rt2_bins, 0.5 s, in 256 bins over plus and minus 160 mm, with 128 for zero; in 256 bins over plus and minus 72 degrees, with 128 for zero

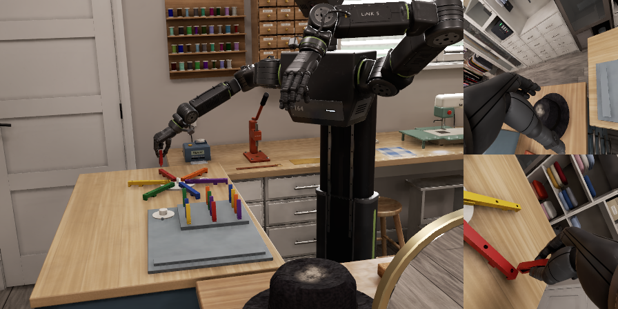R 207 -669 84, -1 -27 -96, 91 -39 11, 2, tips 13 29 105, 14 50 105, 6 37 56, -9 35 49, -18 34 45. L 538 183 395, 0 0 -100, -100 0 0, 81, tips 13 10 103, 18 -89 104, 3 -90 105, -11 -90 102, -24 -88 86. Base. Camera 1495 783 557, -74 -62 -24, -63 77 -4

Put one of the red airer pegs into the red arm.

0 128 129 117 128 128 128 255 128 129 127 128 128 128 128 128 128 128 128 128 128 128 128 128 128 128 128 128 128 0 128 128 128 128 128 128 128 128 128 128 128 128 128 128 128 128 128 128
